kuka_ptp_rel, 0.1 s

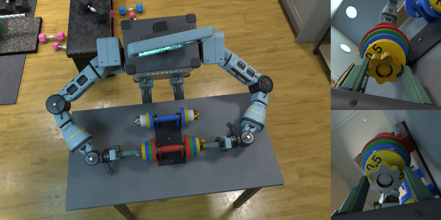R joints 95 60 -92 93 1 57 -8, 490 -174 884, -1 100 0, -33 0 -94, 60. L joints 68 54 -53 94 -25 58 -157, 489 162 882, 1 -100 -1, -51 0 -86, 56. Torso joints 361. Base. Camera 982 -53 2151, -49 3 -87, 11 99 -2

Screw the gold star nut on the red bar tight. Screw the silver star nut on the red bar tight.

R: PTP_REL {A1 -2.21, A2 -0.03, A3 2.97, A4 0.02, A5 -1.66, A6 -0.05, A7 -10.21}
R: GRIP(63.7)
L: PTP_REL {A1 1.87, A2 0.74, A3 -2.80, A4 0.01, A5 1.92, A6 -0.44, A7 9.90}
L: GRIP(62.0)
